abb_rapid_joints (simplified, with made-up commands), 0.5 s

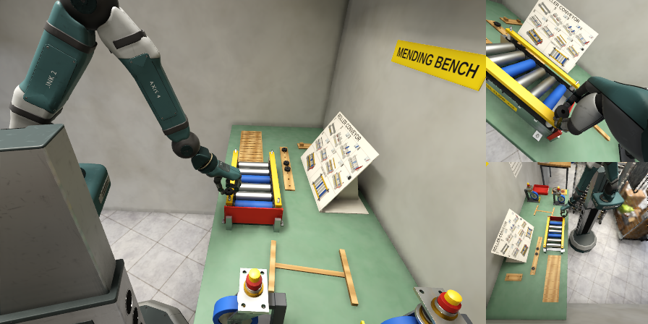R joints 89 27 134 -20 15, 94 -460 144, 15 -5 -99, -18 -98 2, 13, tips 15 27 124, 15 65 125, 6 45 63. Torso joints 750. Base. Camera -549 -340 654, 83 -21 -52, -23 -97 2
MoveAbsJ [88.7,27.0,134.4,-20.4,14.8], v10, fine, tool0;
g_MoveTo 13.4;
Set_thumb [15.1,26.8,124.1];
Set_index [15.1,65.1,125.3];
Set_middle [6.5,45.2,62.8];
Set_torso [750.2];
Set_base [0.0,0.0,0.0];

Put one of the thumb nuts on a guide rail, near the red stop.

MoveAbsJ [88.6,29.6,132.8,-20.2,14.3], v30, fine, tool0;
g_MoveTo 0.0;
Set_thumb [16.0,34.1,123.0];
Set_index [16.1,57.7,123.6];
Set_middle [6.5,45.2,62.7];
